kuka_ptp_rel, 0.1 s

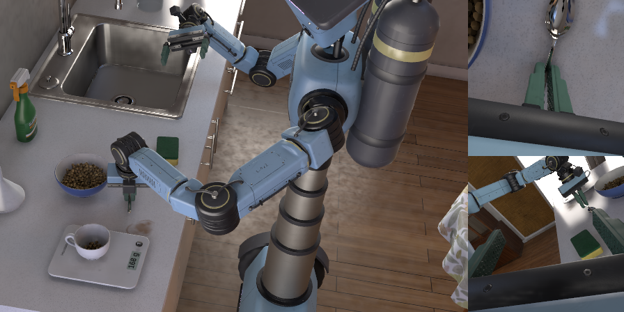R joints 28 24 -2 103 -69 87 -30, 426 -134 234, -4 100 -7, 93 1 -37, 110. L joints 65 50 -73 92 -98 79 -38, 487 257 24, 4 -20 -98, -98 -22 0, 6. Torso joints 344. Camera 163 1585 1371, 3 -76 -65, -99 -13 10

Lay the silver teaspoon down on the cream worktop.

L: PTP_REL {A1 -0.22, A2 -0.03, A3 0.04, A4 -0.25, A5 0.16, A6 -0.23, A7 -0.28}
L: GRIP(0.3)
